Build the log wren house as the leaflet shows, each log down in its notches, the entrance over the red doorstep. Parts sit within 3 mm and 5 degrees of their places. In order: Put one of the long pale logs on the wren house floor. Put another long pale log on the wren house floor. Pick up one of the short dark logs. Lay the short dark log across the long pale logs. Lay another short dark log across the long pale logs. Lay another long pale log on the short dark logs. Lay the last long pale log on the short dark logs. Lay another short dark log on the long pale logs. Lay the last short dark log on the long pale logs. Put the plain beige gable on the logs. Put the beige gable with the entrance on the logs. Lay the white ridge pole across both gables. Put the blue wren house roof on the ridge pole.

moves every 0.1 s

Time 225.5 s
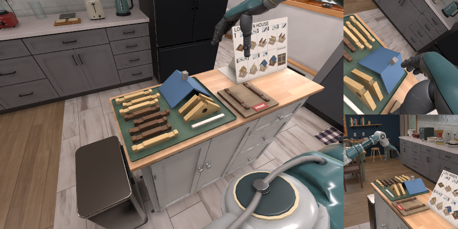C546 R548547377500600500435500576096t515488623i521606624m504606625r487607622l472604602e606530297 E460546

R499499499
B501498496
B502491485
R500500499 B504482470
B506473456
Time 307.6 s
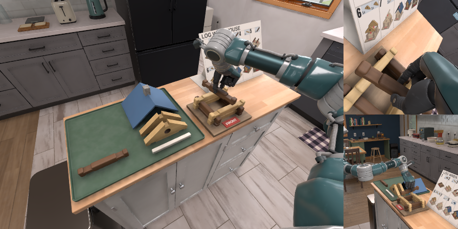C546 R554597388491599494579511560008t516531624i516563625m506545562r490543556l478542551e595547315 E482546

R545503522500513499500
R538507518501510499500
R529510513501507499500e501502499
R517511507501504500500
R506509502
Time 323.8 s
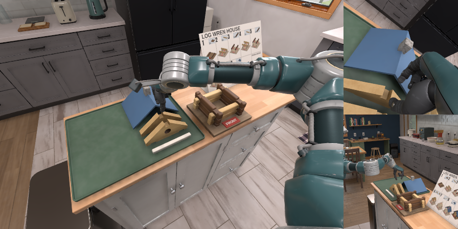C546 R490597362500600500458500591018t515524624i515570626m506544574r490540566l479539560e583543323 E482546

R487507494501492500500
R492507496500496500500
R497504497
R499501498
hold
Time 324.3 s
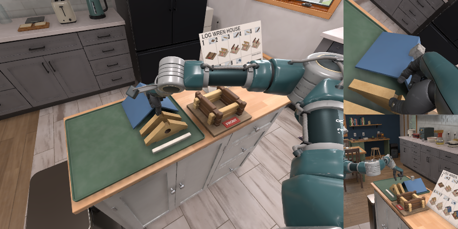C546 R487599360500600500451500587018t515524624i515570626m506544574r490540566l479539560e581545325 E482546

hold
hold
R503502501
R507505503
R513507506
R517508508
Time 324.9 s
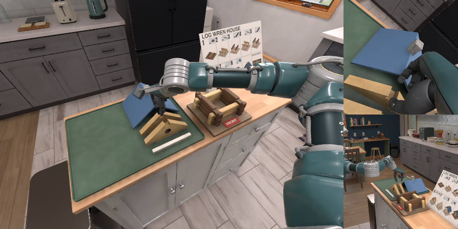C546 R490601362500600500451501587018t515524624i515570626m506544574r490540566l479539560e583546323 E482546

R515513507
R509516504e507505496
R503515501
R500511499t500502500i500498500
R499508498t500505499i500495499m500500499l500500499
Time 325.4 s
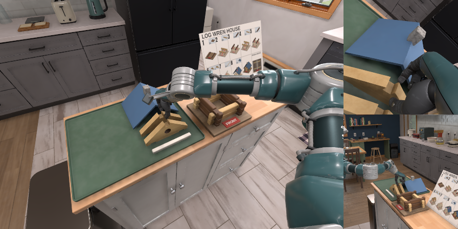C546 R495609365500600500451501587017t515525624i515569626m506544574r490540566l479539560e586549321 E482546

R499504499t500502500i500497500m500499500l501500500
R499503499t500504500i500495500m500499500
Rt500503500m500500501
Rt500504500i500495500m500501500
Rt499504500i500495500
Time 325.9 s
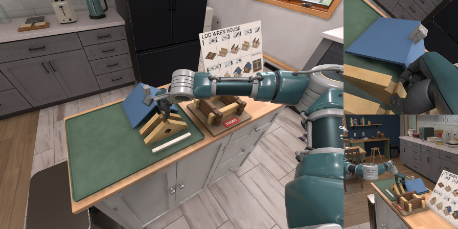C546 R495610365500600500451500587009t515529624i515564626m506543574r490540566l479539560e586550322 E482546

Rt500501499i500497499
Rt500507498i501493497m500500499r500500499l500500499
Rt501512496i502488495m500500497r500500497l500500497
Rt501515496i502487496
Rm500500497r500500497
Rm500500497r500500497l501500498
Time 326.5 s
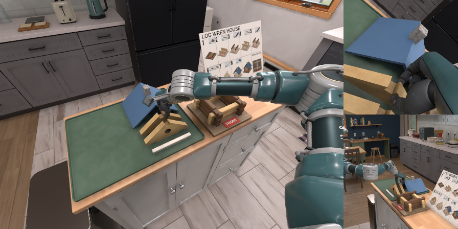C546 R495611365500600500451501587008t515530624i515562625m506544572r490540563l479539557e586550322 E482546

R499498498t501513496m500500497l501500498
R499494498m500500497r500500497l500500498
R500487499m500500497r500500497l500500498
R502476500
R506466503m500500497r500501497l500501498
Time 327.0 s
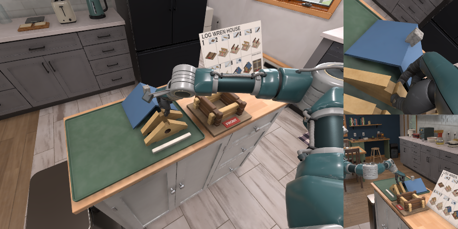C546 R495605365500600500451500587008t515530624i515562625m506544567r491540559l479539554e587548321 E482546

R514461508
R524462514m500500497r499501498l500501498e514485488
R532468519
R537475523
R539482524m500501499r500502499l500501499
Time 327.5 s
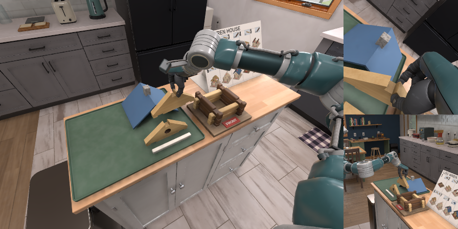C546 R509588374500600500451500587008t515530624i515562625m507544563r490541557l479541552e595542315 E482546

R540487525499500500500
R541490526
R542492526
R542493526e508500492
R542494526500501499500
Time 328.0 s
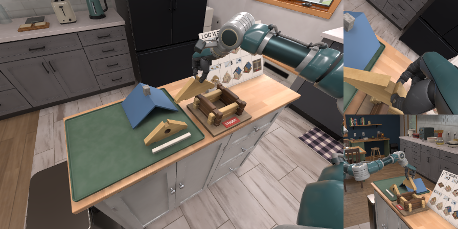C546 R531583388500600498451502587008t515530624i515562625m507545563r490543556l478542551e601544309 E482546

R541495525
R539498524
R533503520500500500500
R525508515
R514509508
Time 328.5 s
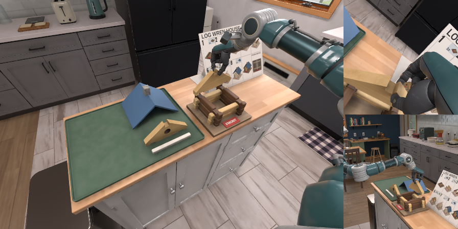C546 R549583400500600497452502587008t515530624i515562625m507545563r490543556l478542551e601545309 E482546

R506508502
hold
hold
R499499498
hold
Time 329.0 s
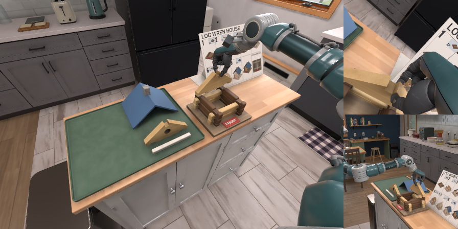C546 R552586402500600498452502587008t515530624i515562625m507545563r490543556l478542551e601546309 E482546

R499500499
R499501498500500501500
R499503498499500503500
R501506498499500505500
R501508498499501506500
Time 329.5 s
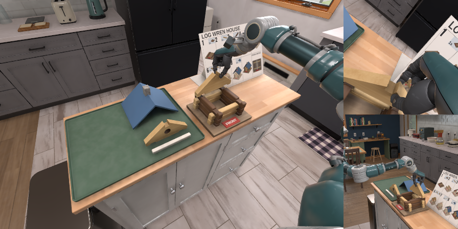C546 R552588402498600497452502587008t515530624i515562625m507545563r490543556l478542551e602547309 E482546

R500508498
R499508498
R499506499
R499505499
R499503498
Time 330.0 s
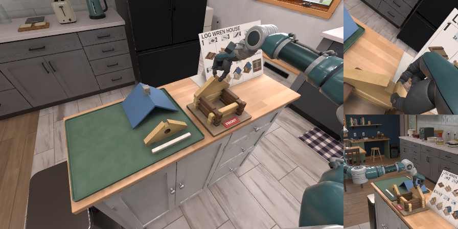C546 R553593402493600496452500588008t515530624i515562625m507545563r490543556l478542551e602549308 E482546

R499502498
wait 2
Rt502509498i502490497
R499501498t501503499i501497499
Rt500499500i500501500
R499499498t500499500
R499494498t500498500i500502500
R498487498t500498500i500502500e499493500
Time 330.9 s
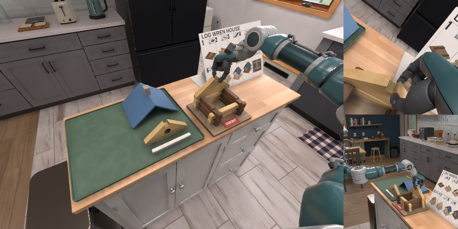C546 R553593402493600496452500588011t515528624i515564625m507545563r490543556l478542551e602549308 E482546

R494478494t500494500i500506500m500500502r500499501l500499501
R487472487t500494500i500507500m500499505r500497503
R476478477m500498507r500498506l501498505
R466488469501499499500m500498508r500499504l501499504
R461498465501499498500m500500506r500500503l501498504
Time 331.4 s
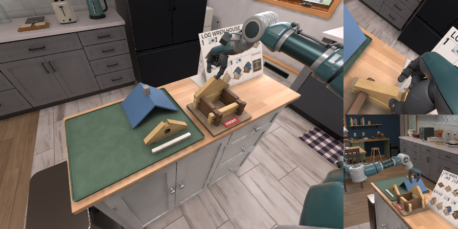C546 R543583393494600497452500588020t515522624i516572625m507543570r490540561l479540555e604545306 E482546

R461504465r500500502l500500504
R461508465500500499500m500501502r500500502l500500504
R461510465501500499500r500500502e498498502
R461511465501500498500r500500502e497498504
R462512465r500500502e492497508
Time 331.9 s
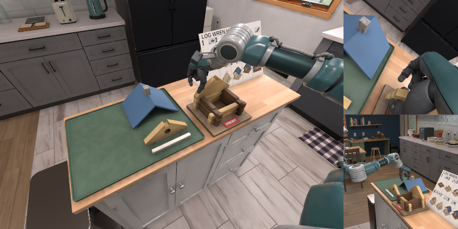C546 R525586377496600499452499588021t515522624i516572625m507544574r490540564l479539559e604545307 E482546

R462513465500499499500r500500502
R462512466501499499500
R463512466
R464513468500500499500
R470514473500500499500
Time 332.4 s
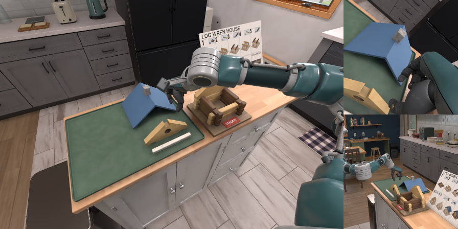C546 R503594358499600500451499587021t515522624i516572625m507544574r490540566l479539559e596544314 E482546

R477514479500500499500
R487512487
R494509493
R498505497
hold
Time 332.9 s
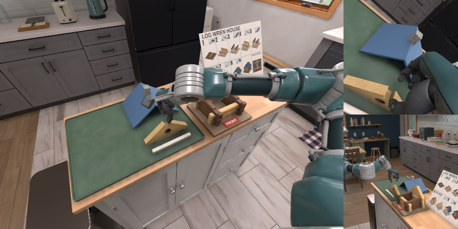C546 R497599352500600500451500587021t515522624i516572625m507544574r490540566l479539559e591546318 E482546

hold
hold
R499503498e502499499
R499507498e502500499
R499511499e500503500
R499515499
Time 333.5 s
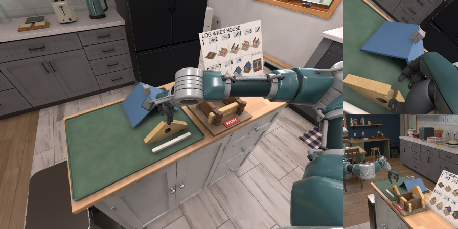C546 R497602352500600500451500587021t515522624i516572625m507544574r490540566l479539559e591546318 E482546

R499517499
R499516498
R499512498
R500508498t500502500i499498500
R500506499i500498500
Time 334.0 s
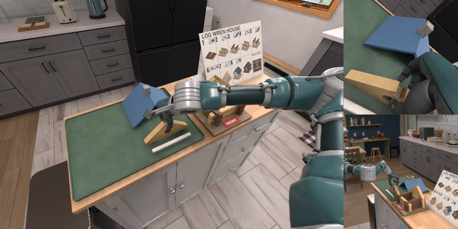C546 R497610352500600500451500587021t515522624i515572625m507544574r490540566l479539559e591550319 E482546

R499505499t500506499i500494499m500500499r500500499l500500499
R499503499t500503501i500496500m500500501r500500501l501500500
Ri500496500
Rt500502501i500497501r500500501l500500501
R499500498t500504500i500496500
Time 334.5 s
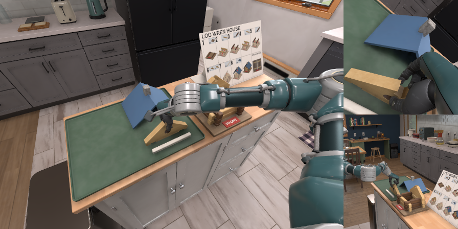C546 R497611352500600500451500587014t515526625i515566625m507544574r490540566l479539560e591550319 E482546

Rt500506500i500495500
Rt500505500i500494500
Rt500501500i500499500
Rt500505498i501494498m500500499r500500499l500500499
Rt501511496i502489496m500500497r500500497l501500497
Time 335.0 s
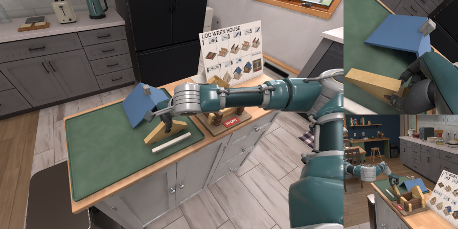C546 R497612352500600500451500587009t515530625i515563626m507544574r490540566l478539559e591550319 E482546

Rt501515495i502486495
R499498499m500500497r500500497
R499494499i502486496m500500497r500500497l501500497
R500487499m500500497
R503476499m500500497r500500497
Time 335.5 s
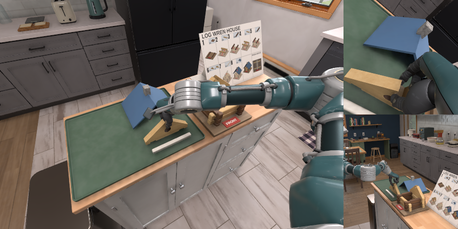C546 R497608352500600500451500587007t515531624i515562625m507544569r491540561l480539555e591549318 E482546

R507466501m500500497r500500497l500500498
R516461505e516483486
R526462509m500500497r500501497l500500498
R536468512
R542475514m500500497r499501498l500501498
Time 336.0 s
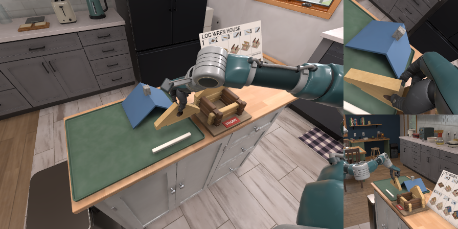C546 R510590357499600500451500587007t515531624i515562625m507544565r491541558l479540553e600544310 E482546

R545482515
R545486516499500500500
R546491516m500501498r500502499l500501499
R547493516
R547494516
